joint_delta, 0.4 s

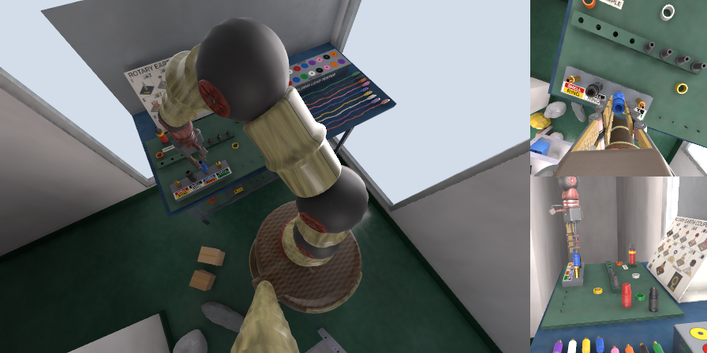R joints -23 9 29 101 1 40 -1, 509 206 1006, 1 1 -100, 39 -92 -1, 23. Torso joints 268. Camera 30 165 1736, 36 -20 -91, -48 -88 0

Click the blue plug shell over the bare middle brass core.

R500513510498501479499491
